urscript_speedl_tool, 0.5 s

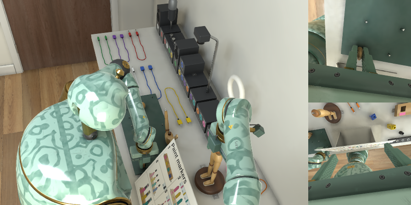R 224 867 597, 0 100 0, 34 0 -94, 110. L 2 1294 863, 0 100 0, 97 0 25, 12. Base. Camera 1322, 3 72 69, 100 -4 0

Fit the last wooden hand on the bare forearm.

speedl(in_tool([0.000, 0.000, 0.000, 0.00, 0.00, 0.00]), a=5) # right
rq_move(0) # right
speedl(in_tool([0.001, -0.002, -0.149, 0.00, 0.00, 0.00]), a=5) # left
rq_move(255) # left
set_base([0.000, 0.000, 0.000])
